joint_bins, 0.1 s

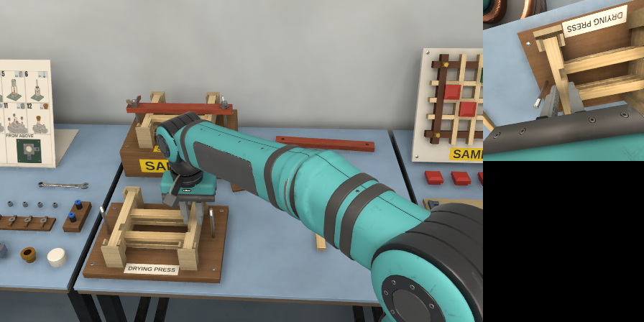R joints -33 -5 114 0 71 41, 504 284 80, 0 0 -100, 14 99 0, 19. Camera -200 213 802, 78 -5 -63, -8 -100 -2

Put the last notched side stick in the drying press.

128 128 128 127 128 129 72
